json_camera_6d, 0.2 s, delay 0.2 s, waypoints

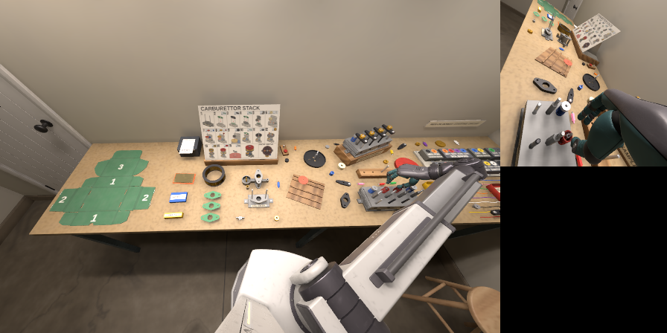R 685 80 792, -1 57 82, -78 -51 35, 31, tips 15 24 122, 23 70 123, 7 70 123, -8 29 71, -17 31 63. Base. Camera 1678, 0 -58 -82
{"arm": {"position": [0.685, 0.080, 0.792], "rotation": [-0.623, 0.638, -0.452, -0.782, -0.513, 0.353], "gripper": 0.031, "thumb": [0.015, 0.024, 0.122], "index": [0.023, 0.070, 0.123], "middle": [0.007, 0.070, 0.123], "ring": [-0.008, 0.029, 0.071], "little": [-0.017, 0.031, 0.063]}, "base": [0.000, 0.000, 0.000]}

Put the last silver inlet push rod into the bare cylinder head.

{"arm": {"position": [0.685, 0.069, 0.775], "rotation": [-0.622, 0.639, -0.453, -0.783, -0.514, 0.350], "gripper": 0.031, "thumb": [0.015, 0.024, 0.122], "index": [0.023, 0.070, 0.123], "middle": [0.007, 0.070, 0.123], "ring": [-0.008, 0.031, 0.078], "little": [-0.017, 0.032, 0.068]}, "base": [0.000, 0.000, 0.000]}
